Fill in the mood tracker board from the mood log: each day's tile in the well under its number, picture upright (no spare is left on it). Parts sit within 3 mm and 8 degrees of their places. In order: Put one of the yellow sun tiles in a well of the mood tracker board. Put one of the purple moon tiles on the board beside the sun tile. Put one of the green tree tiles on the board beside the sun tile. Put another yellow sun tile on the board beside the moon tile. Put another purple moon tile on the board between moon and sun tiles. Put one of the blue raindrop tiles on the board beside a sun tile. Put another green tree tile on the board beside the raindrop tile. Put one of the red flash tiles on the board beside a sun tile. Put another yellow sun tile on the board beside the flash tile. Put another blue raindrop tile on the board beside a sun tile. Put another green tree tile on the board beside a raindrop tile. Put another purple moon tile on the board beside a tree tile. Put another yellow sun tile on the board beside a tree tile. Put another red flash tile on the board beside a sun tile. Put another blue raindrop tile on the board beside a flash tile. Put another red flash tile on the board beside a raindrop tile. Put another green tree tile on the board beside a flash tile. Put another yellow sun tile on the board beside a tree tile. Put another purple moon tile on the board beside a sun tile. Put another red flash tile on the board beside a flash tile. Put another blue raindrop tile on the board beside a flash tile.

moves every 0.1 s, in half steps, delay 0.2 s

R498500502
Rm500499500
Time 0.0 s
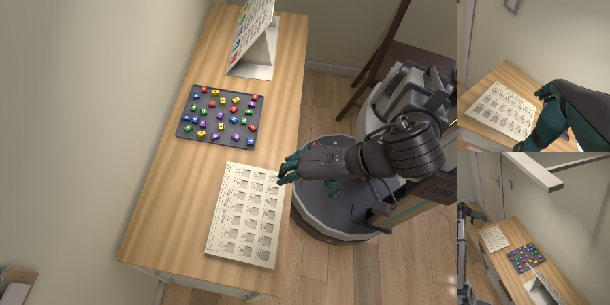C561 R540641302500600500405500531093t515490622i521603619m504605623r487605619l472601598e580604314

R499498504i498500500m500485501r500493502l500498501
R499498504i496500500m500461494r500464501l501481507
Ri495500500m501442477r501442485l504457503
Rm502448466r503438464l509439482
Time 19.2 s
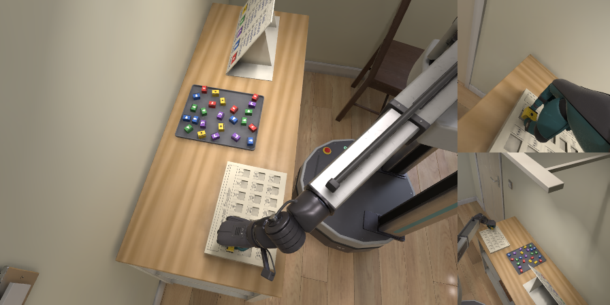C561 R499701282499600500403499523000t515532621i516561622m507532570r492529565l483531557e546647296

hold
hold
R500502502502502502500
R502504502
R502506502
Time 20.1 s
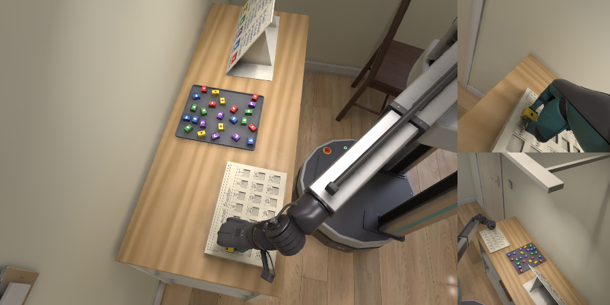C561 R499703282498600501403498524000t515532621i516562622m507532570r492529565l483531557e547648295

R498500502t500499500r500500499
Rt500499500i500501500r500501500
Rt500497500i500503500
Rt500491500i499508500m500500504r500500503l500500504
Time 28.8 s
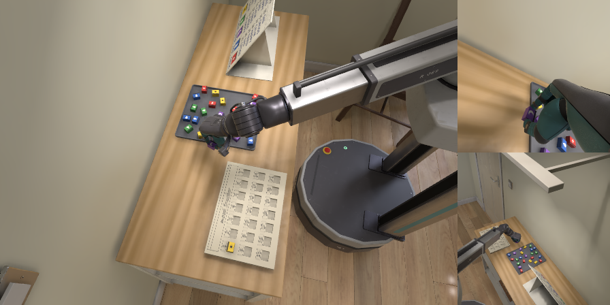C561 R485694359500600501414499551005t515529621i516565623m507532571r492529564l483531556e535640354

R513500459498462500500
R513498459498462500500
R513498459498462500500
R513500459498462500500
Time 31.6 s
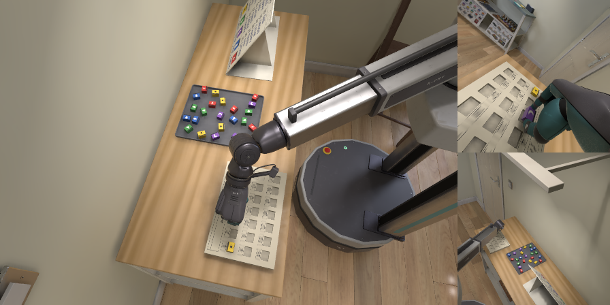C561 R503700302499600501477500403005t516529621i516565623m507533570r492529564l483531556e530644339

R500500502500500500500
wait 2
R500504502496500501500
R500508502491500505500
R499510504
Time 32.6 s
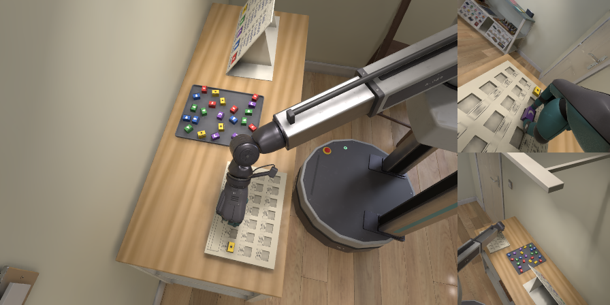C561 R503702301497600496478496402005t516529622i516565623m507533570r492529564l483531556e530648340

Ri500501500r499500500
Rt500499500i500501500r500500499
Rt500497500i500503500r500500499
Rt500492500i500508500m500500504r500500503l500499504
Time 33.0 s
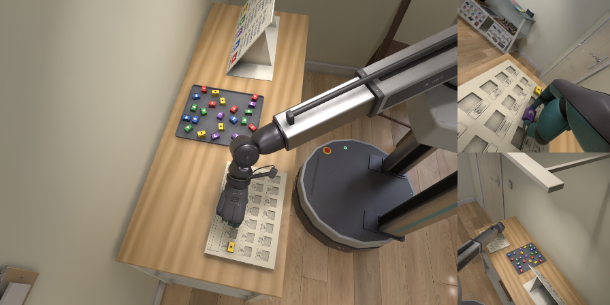C561 R503703301497600496478496402008t516527621i516567623m507533570r492529565l483531556e530649340

Rt500491500i500509500m500501506r500501507l500500505
Rt500494501m499502511r500501505l500501510
Rm500501505r500501503l500500507
R500494502m500500507r500501503l500500506
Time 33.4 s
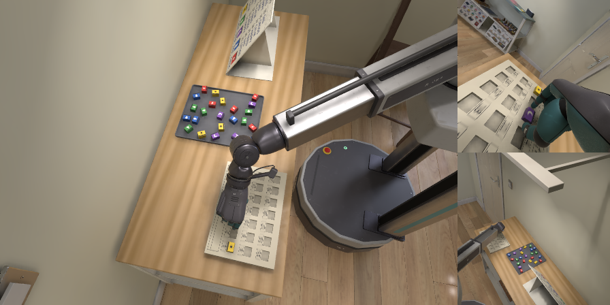C561 R503703301497600496478496402017t516521621i516573623m507533573r492529568l483530559e530649340

R500486502m500501506r499501503l500500505
R499480504498502500500m499502507r499501503
R497474510498506500500m499501503r499501503
R493474523500512500500t499504500i499497500m500502502r500501503l500502503
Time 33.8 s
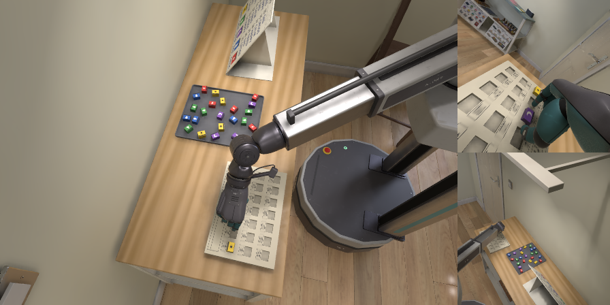C561 R503702301497600496478496402022t515518622i516577623m507534582r492530574l482531567e530648341

R489478539502518498500t499505500i499495500m500501501
R482482558500522498500t500505500
R476486578500524500500t500504500i500497500
R474492591502524500500t500502499
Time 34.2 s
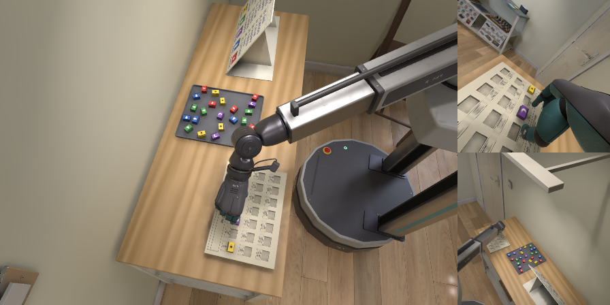C561 R502697306497600497470496405019t515521622i515574623m506536586r491531578l482532570e531643344

R471496601502524498500t501507498i501494499m500499498r500499497l501500498
R470498607502526498500t500501500i500499500m500500501r500500499l501500500
R470498607502526500500t500502500i500499500m500500501
R470500607502524500500t500505499i500495500m500499498r500499498l501500499
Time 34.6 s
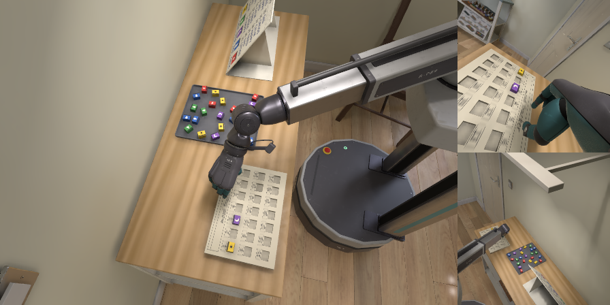C561 R496695328498600498451497413011t515527621i515569622m506536586r492531577l482532570e531641363

R468500607502524500500t500498500i500501500m500501500r500500501l500500501
R468500607502524500500t500501500i501500500r499500500
R470500607500524498500t500496501i500503500r500500501
R470500607500524498500m500500501
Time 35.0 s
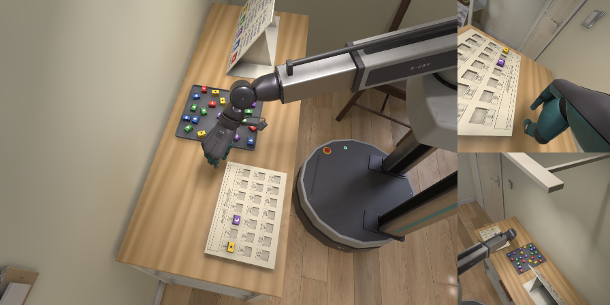C561 R490695348498600499437497422007t515529621i515567623m506535585r492531577l482532569e530641376

R468500607502524498500
R470498605502524500500
R470498605502526500500
R471506601502526498500
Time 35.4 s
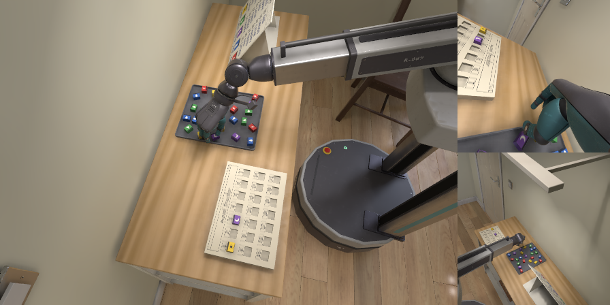C561 R483695371499600499424498435012t515526622i516569623m506537587r492531578l482532570e527641393

R472520593502524498500
R478526580502524500500
R484524564502524500500
R488518547500520500500
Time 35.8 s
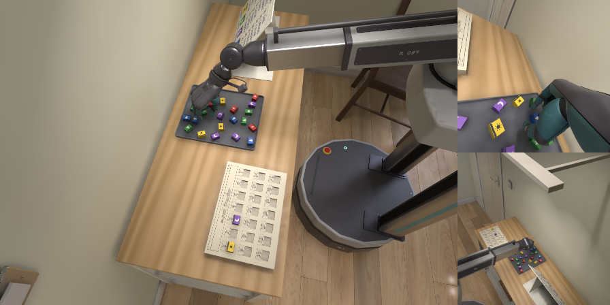C561 R476697395500600499412499452013t515526622i515569623m506537587r492531578l482532570e524644410

R490514529500516500500
R493510519502510500500
R499508510
R499504504
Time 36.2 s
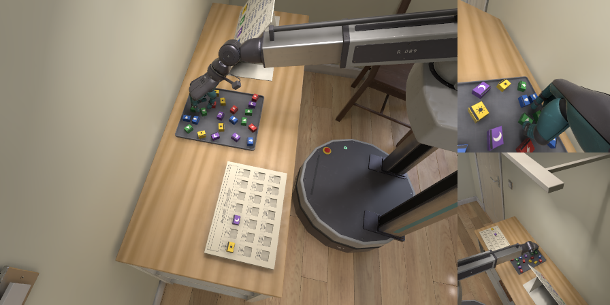C561 R474701403500600499407499464013t515526622i515569623m506537587r492531578l482532570e523646413

hold
hold
R500506502500502500500
R500512502
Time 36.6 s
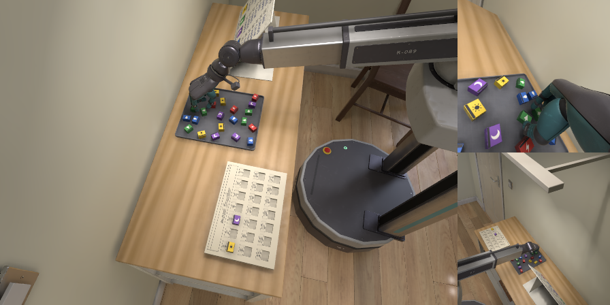C561 R474702404500600500406500465013t515526622i515569623m506537587r492531578l482532570e523647414

R500516502
R500518502t500502500i500502500
R500516502t500505500i500499500
R500510502
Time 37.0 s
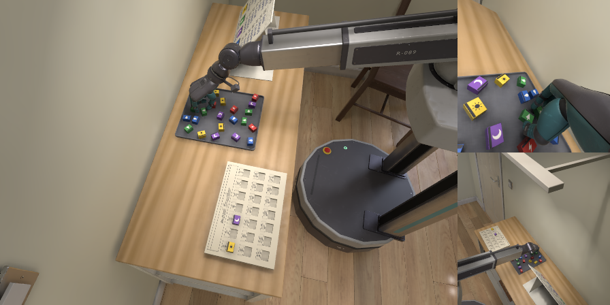C561 R474705404500600500406500466013t515526622i515569623m506537587r492531578l482532570e523649414

Rt500504500i500499500
Rt500504500i500499500
hold
Rt499503500
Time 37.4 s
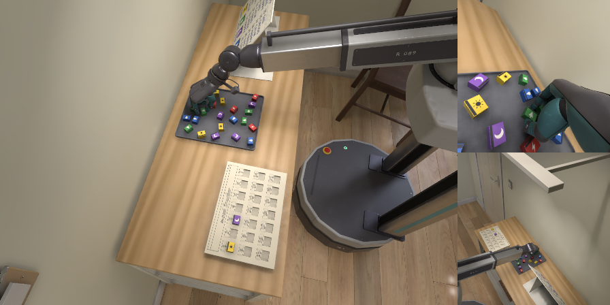C561 R474707404500600500406500466007t515531622i516569623m506536587r492531578l482532570e523651414

Rt499503500i499499500
Rt500504500
Ri500499500
Rt500499500
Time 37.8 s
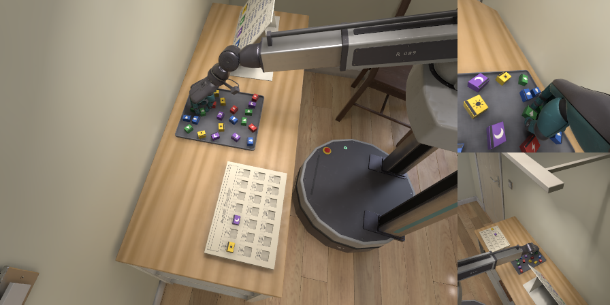C561 R474706404500600500406500466003t515534622i515568623m506536587r492531578l482532570e523651414

Rt501503498i501496499m500500499r500500499l501500500
Rt501509496i501490498m500498496r500499496l501500497
Rt502514494i502487497l502499496
Rm500498496r500499496
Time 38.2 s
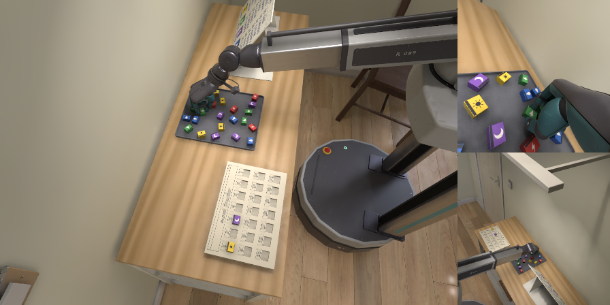C561 R474706404500600500406500466002t515535621i515567622m506536587r492531578l482532570e523651414

Rm500498496r500499496l502499496
Rt501512496m500498496r500499496l501499496
Rt501511496m500499496r500499496
R500498502m500499496r500499496l501499496
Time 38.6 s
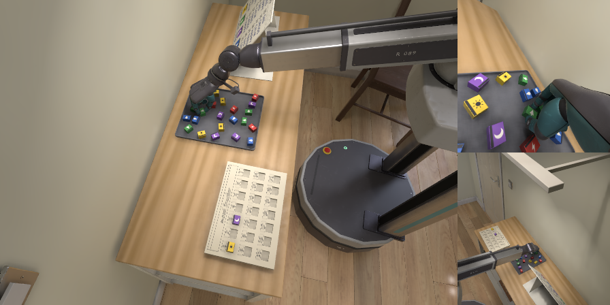C561 R474706404500600500406500466000t515537621i516567622m506534581r492530573l483531564e523651414

R500490502m500499496r500499496
R502482500m500499496r500499496l501500497
R502474496500502500500m500499496r500499496
R504468488500504500500m500499496r500499496l500501499
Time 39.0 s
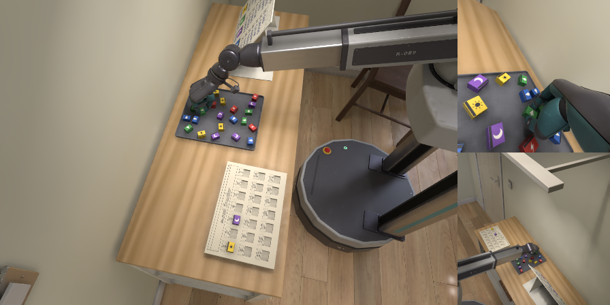C561 R474705404499600500406500466000t515537621i516567622m506533577r492529569l484530560e523650414

R508466473500508500500
R510468455500512500500m500500497r500500497l500501499
R514476435500512500500
R520482420500512498500
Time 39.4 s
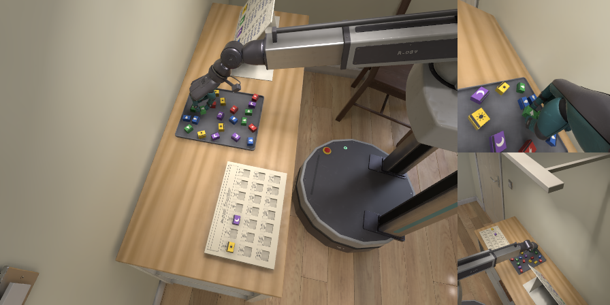C561 R475698400499600501404500471000t515537621i516567622m507532573r492528566l483530558e525644410

R524486408500512500500m500501498r499501498l501500499
R525490400498512500500
R525494398498512500500
R525498398500512500500
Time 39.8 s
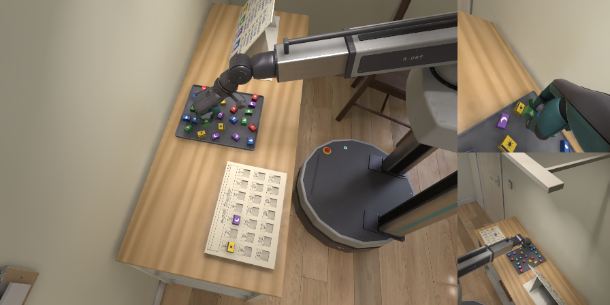C561 R480695381500600501402500480000t515537621i516567622m507532570r492528565l483531557e530640393

R525500398500512500500
R525500398500512500500
R525500398498512500500
R525500398498512500500
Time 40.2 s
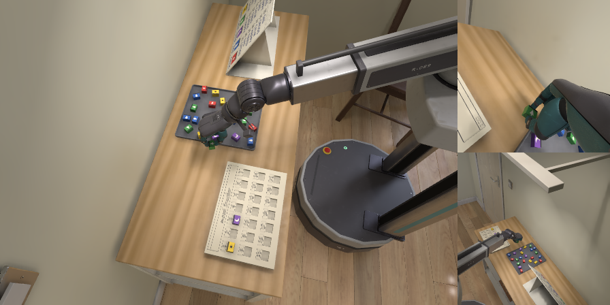C561 R485694358500600501401500489000t515537621i516567622m507533570r492529564l483531556e536640372

R525500400500512500500
R525500400500512500500
R525500398498512500500
R525500398498512498500
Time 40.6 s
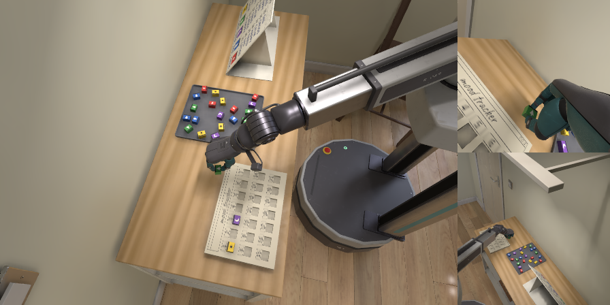C561 R491694336499600501400499499000t515537621i516567622m507533570r492529564l483531556e542640351

R525500398500512498500
R525500400500512500500
R522504408498512500500
R519510418498512500500
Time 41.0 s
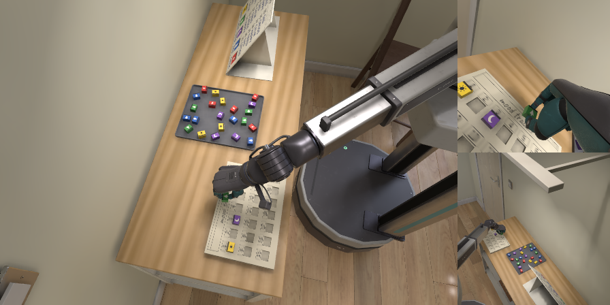C561 R497694313500600501400500508000t515537621i516567622m507533570r492529564l483531556e546640330

R517516434500512500500
R513520449500510500500
R509518465500508500500
R505516480500506498500t502511496i501487497r500500498l500500501
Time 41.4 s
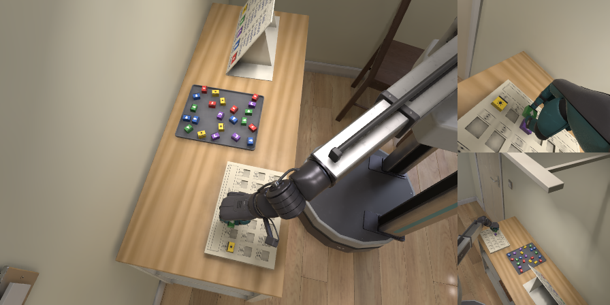C561 R501697296500600501402499518000t515537621i516567622m507533570r492529564l483531556e549642311

R501510490
R500506498498502500500
hold
R500500502500500500500
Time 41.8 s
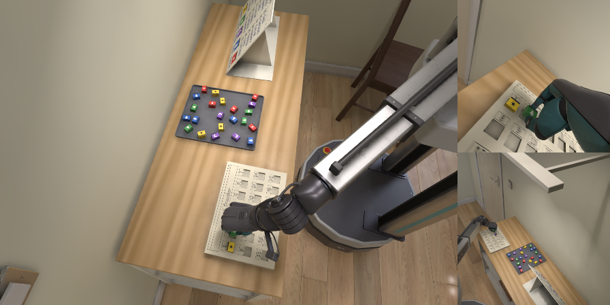C561 R502700292500600501402500522000t516536621i515566622m507533570r492528564l483531556e550645305

hold
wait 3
R498500504
hold
hold
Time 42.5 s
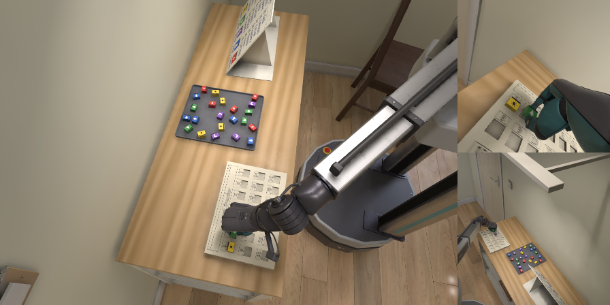C561 R502700292500600501402500521000t516536621i515566622m507533570r492528564l483531557e550645305

hold
R500504500500498502500
R500508500502496502500
R500508500500496502500
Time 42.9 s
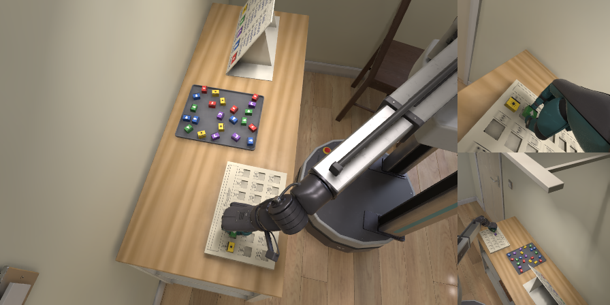C561 R502700292500600501402500521000t516536621i515566622m507533570r492528564l483531557e550646305

R498506502t501508497i502490498
R498506504t500503499i500497499r500500499
R499508504t500499500i500501500r499500500l499500500
Rr499500500l500500499
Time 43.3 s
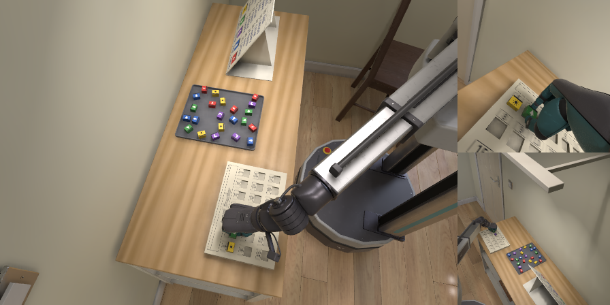C561 R502702291498600501402498519000t516536621i516567622m507533570r492528564l483531557e550647305

Rt500499500i500501500r500500499l501500500
Ri500501500r501500500l501500500
Rt500497500i500503500
Rt500491500i500506500m500500504r500500503l500500502
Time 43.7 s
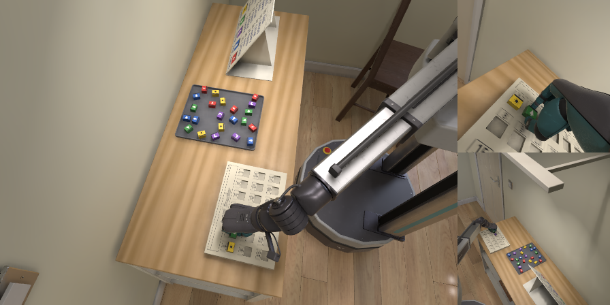C561 R502703292498600501402498519001t516535621i515568622m507533570r492528564l482530556e550648305

Rt500488501i500507501m500501505r499501506l500501509
Rm500502511l500500507
R498496502t500493500m500501506r499502509l500501509
R498488502m500500508l500501505
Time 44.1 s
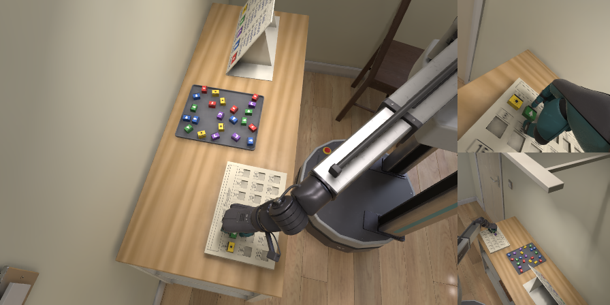C561 R502703292498600501402498519013t516526621i515575623m507533574r492529568l482531561e550648305

R499480504500502500500t500498500i500498500m500501506r500502506l500502505
R499474508500506500500r500501503l500501502
R497474520500514500500t500501501i500497500l500501502
R493476535500524500500m499501502l500500503
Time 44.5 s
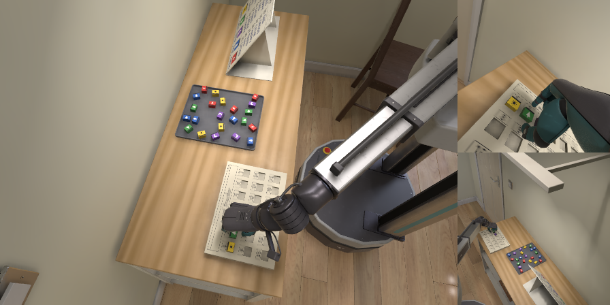C561 R502700292498600501402498520019t515521622i515576623m507534583r491531577l482532567e550646305

R491482553500530500500m499501502
R491486571500532498500m500501502
R489492585500532498500m500501501
R488496593500532500500
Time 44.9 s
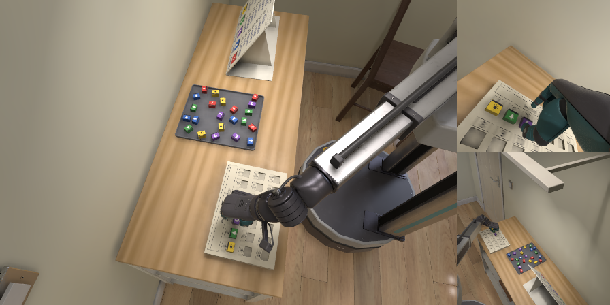C561 R501696301499600501408498538018t515522622i515573623m506535586r491531578l482532570e549642308

R487498597502532500500
R487498599502532500500
R487500601500532500500
R487500601500532498500
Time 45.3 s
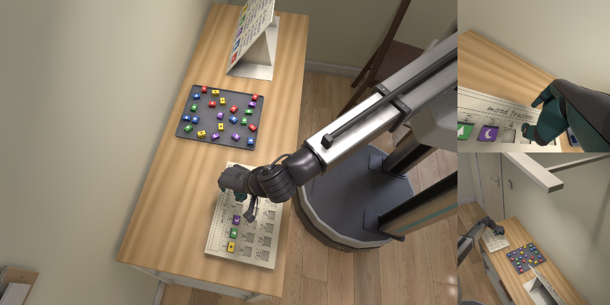C561 R498695323499600501421499562018t515522622i515573623m506536587r491531578l482532570e544641322

R487500599500530498500
R487500599500530500500
R487500599502532500500
R487500599502532500500
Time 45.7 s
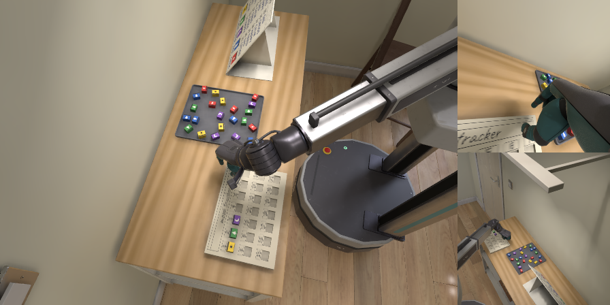C561 R496695342500600500435500576018t515522622i515573623m506536587r491531578l482532570e540641333

R487500599500532500500
R487498599500532500500
R488504595502532500500
R489516587502532500500
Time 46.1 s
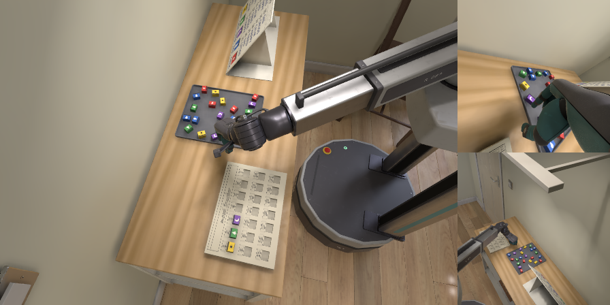C561 R493695364500600500456500590018t515522622i515573623m506536587r491531578l482532570e534641347

R490524577500532500500
R492522561500532498500
R494518546500528498500
R496514532502520500500
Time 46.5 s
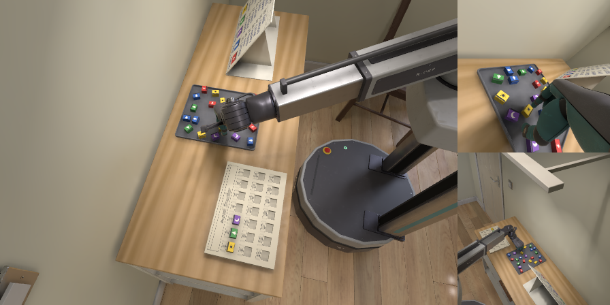C561 R491698382500600500479500598018t515522622i515573623m506536587r491531578l482532570e526643360

R497512520502512500500
R499508510500506500500
hold
R500500502
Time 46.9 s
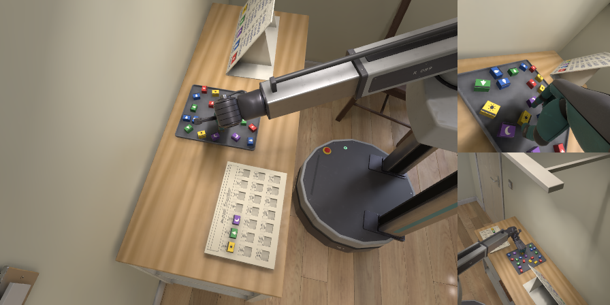C561 R490701387500600500492500600018t515522622i515573623m506536587r491531578l482532570e521646365

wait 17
R500506500500502500500
R502512498
R502516498
R500516500t500503499i500493499
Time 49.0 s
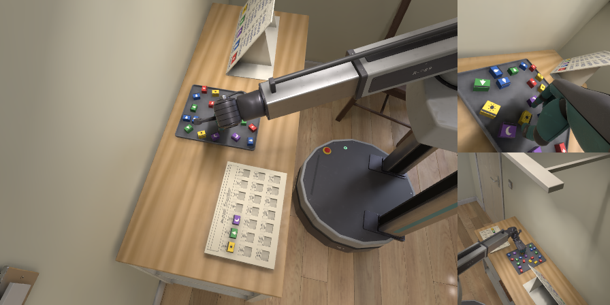C561 R491703387500600500493500600018t515522622i515573623m506536587r491531578l482532570e521647365

R500514502t499506500i500490499
R500510502i500492499
Rt500504500i500498500
Rt500501499i500502500
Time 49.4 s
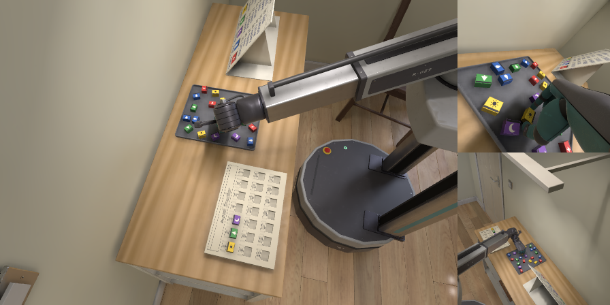C561 R491706387500600500493500600010t515526622i515565623m506536587r491531578l482532570e521651364

Rt501506498i501496500m500500499r500500498l501500499
Rt501511497i501489498m500498496r500499496l501499497
Rt502514496i502486497l502499496
Rt501513496m500498496r500499496l502499496
